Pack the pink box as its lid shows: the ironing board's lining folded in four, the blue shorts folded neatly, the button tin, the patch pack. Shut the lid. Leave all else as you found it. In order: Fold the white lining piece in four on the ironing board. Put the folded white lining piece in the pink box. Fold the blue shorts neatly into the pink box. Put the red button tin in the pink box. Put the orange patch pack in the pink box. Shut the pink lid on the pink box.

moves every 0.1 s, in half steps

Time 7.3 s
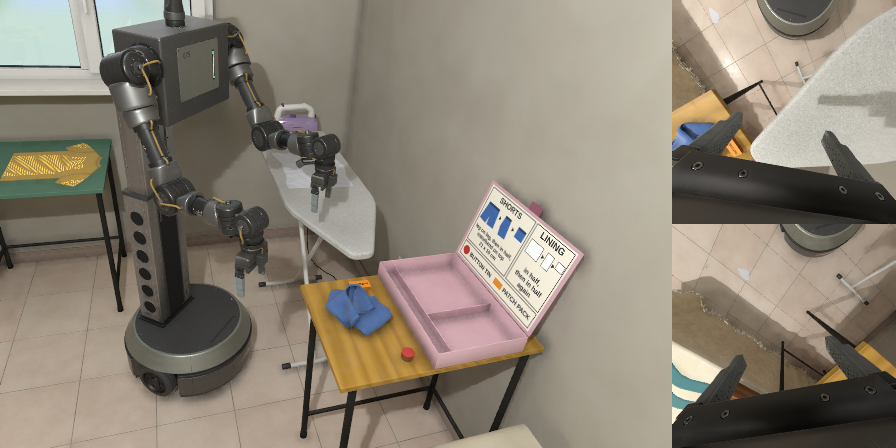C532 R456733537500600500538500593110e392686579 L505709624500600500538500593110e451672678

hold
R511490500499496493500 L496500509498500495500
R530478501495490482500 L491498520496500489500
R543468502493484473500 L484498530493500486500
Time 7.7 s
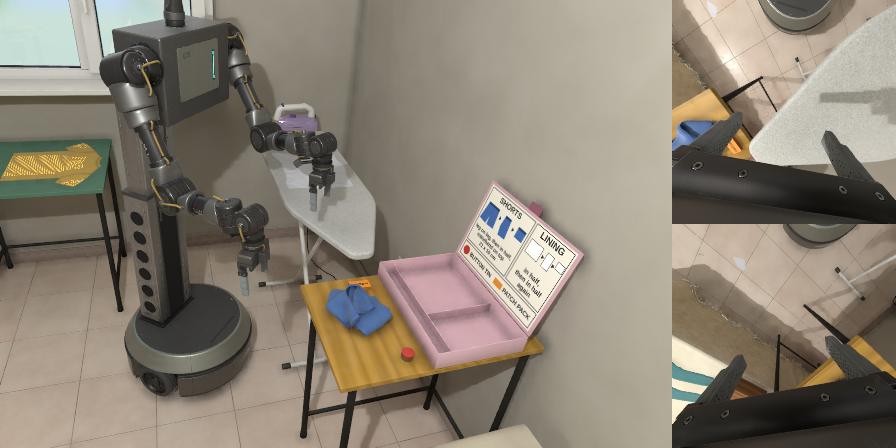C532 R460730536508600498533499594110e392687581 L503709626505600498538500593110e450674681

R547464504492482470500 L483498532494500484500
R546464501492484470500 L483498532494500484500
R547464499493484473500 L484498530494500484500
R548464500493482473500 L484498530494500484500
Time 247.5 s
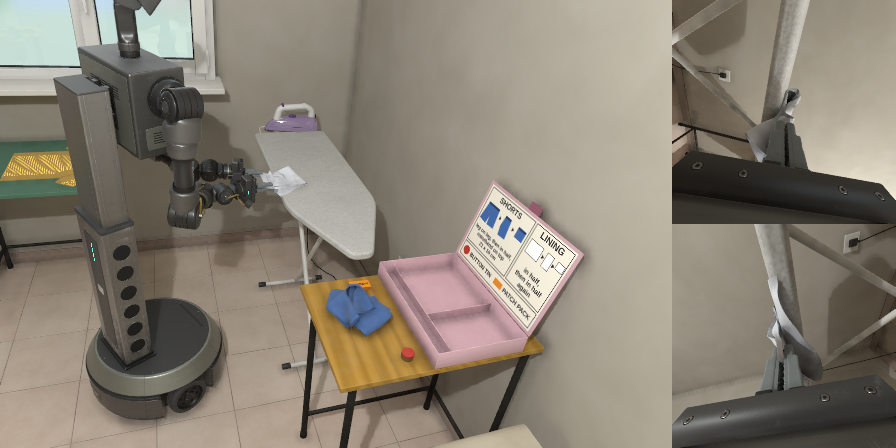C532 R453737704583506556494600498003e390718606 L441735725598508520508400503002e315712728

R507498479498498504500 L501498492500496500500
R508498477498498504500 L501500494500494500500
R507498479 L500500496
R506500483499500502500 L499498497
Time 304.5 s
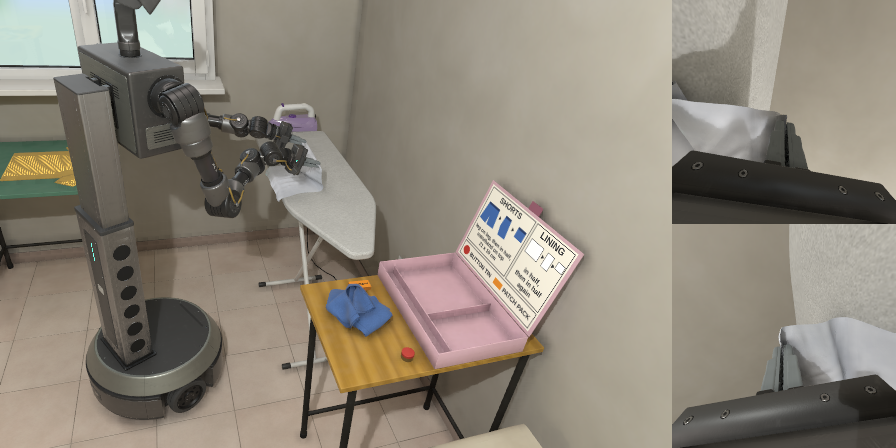C532 R501709704584534543470594484002e420713620 L485710758591534522533406508002e357685744

R506508501 L507508503
L500502500
hold
hold
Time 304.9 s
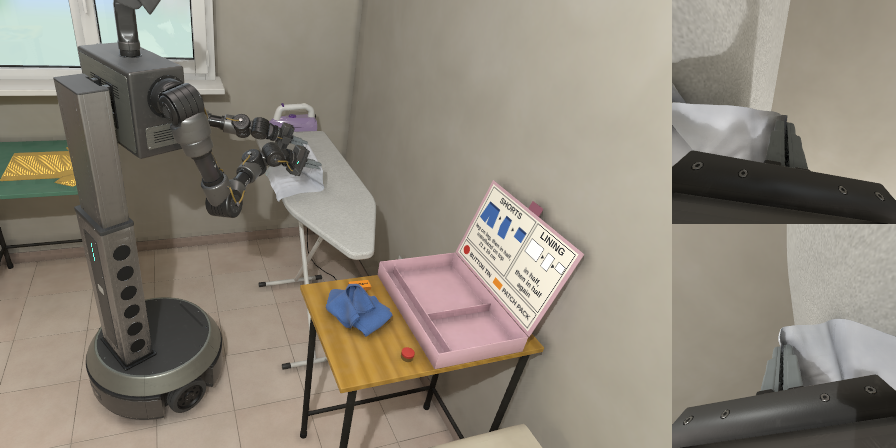C532 R502710704583535543469594484002e420713620 L485711758591534522533406508002e358684743

hold
hold
R485504495499500502500 L483506494499500502500
R469508490 L466510489498500504500
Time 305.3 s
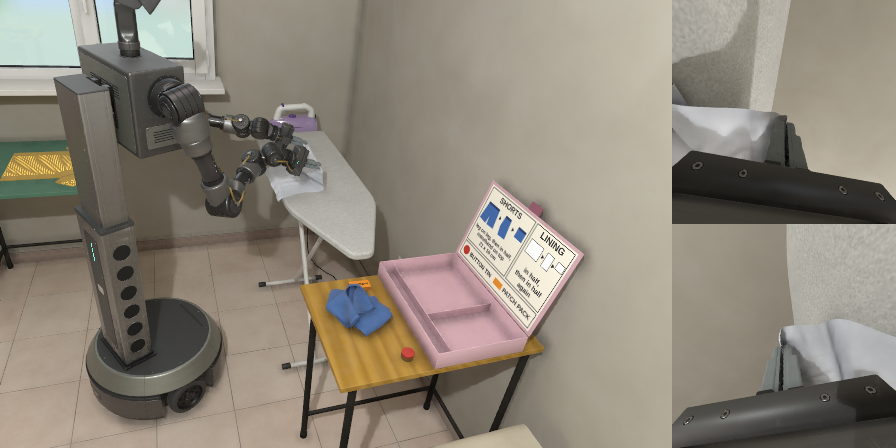C532 R501710703583535543469594483002e420713620 L484712758591535522534406508002e357685744

R459510488499500502500 L457510487
R459510488499500502500 L457508487499500502500
R462512487498500504500 L459512488501500503500
R464512488 L460514486500500504500
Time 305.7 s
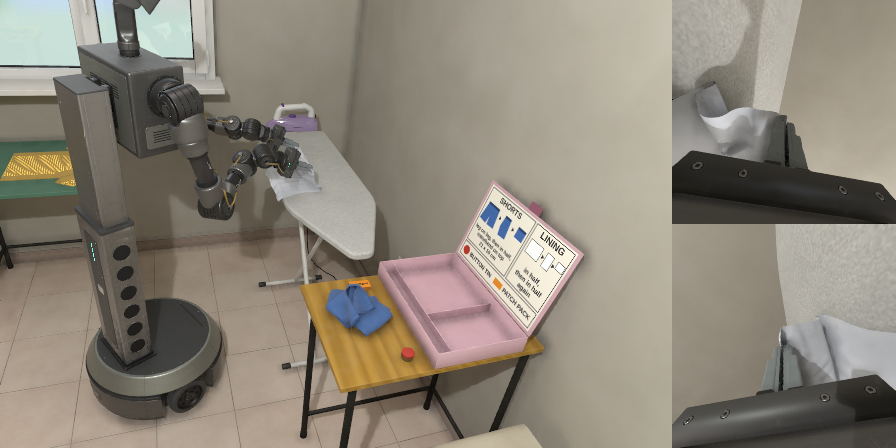C532 R492713701582537543467593483002e414715618 L475714755590537522536407509002e348690746

R462516487498500504500 L458514485
R458518485 L456514486499500502500
R454518486497500501500 L456514486499500502500
R454518486497500501500 L456516486498500504500
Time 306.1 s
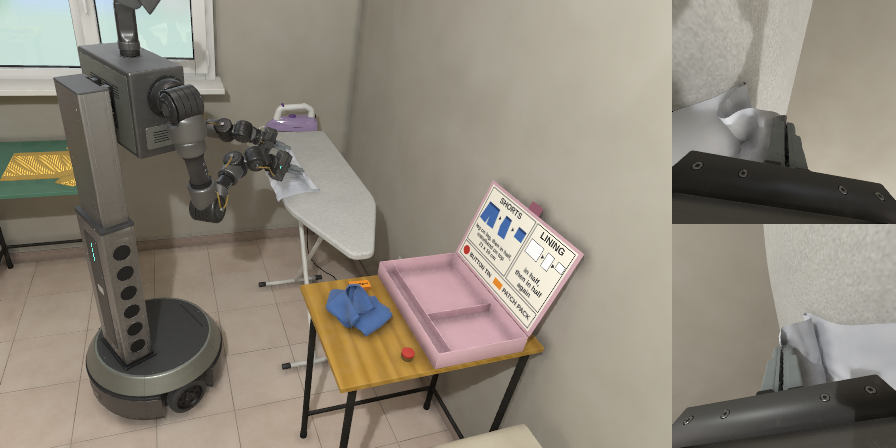C532 R483716698582539543466592481002e406717615 L466717752589539522538408509002e339694747

R456520486498502504500 L456516485
R456522485 L456518485499500502500
R458524485499500502500 L458520485
R460528486 L459524488
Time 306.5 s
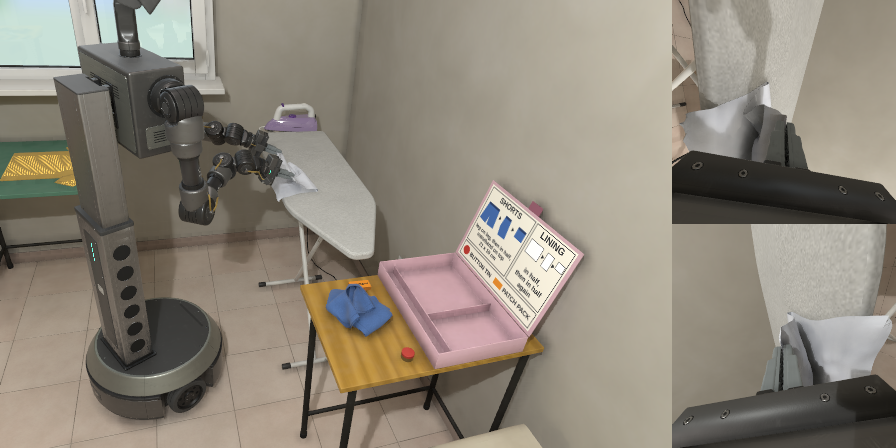C532 R474721695581541542464591481002e398717612 L457721749589541521539409510002e331698748

R462528487 L461530489
R466526489 L466528489
R476518494 L477518492
hold
